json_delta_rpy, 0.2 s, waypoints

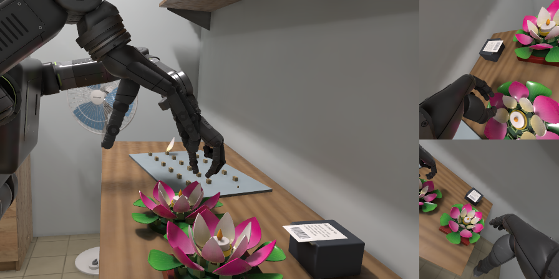R 330 -463 302, 0 0 -100, 100 0 0, 96, tips 15 -12 123, 21 106 124, 4 106 125, -13 107 122, -28 104 102. L 506 -102 146, -6 6 -100, -85 51 8, 20, tips 15 -29 124, 23 -64 126, 6 -64 125, -10 -40 66, -21 -39 59. Base. Camera 270 -1015 425, 26 94 -21, 97 -25 6

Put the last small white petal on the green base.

{"right": {"position": {"x": -0.5, "y": 1.5, "z": 0.2}, "rotation": {"roll": -0.1, "pitch": 0.1, "yaw": 0.0}, "thumb": {"thumb_x": 0.0, "thumb_y": 0.1, "thumb_z": 0.0}}, "left": {"position": {"x": 4.8, "y": 65.3, "z": 18.2}, "rotation": {"roll": 0.1, "pitch": 0.5, "yaw": 3.5}, "thumb": {"thumb_x": 0.3, "thumb_y": -0.7, "thumb_z": 0.0}, "index": {"index_x": 0.2, "index_y": 0.3, "index_z": 0.0}, "ring": {"ring_x": -0.1, "ring_y": -0.6, "ring_z": -0.4}, "little": {"little_x": 0.2, "little_y": -0.1, "little_z": 0.0}}}
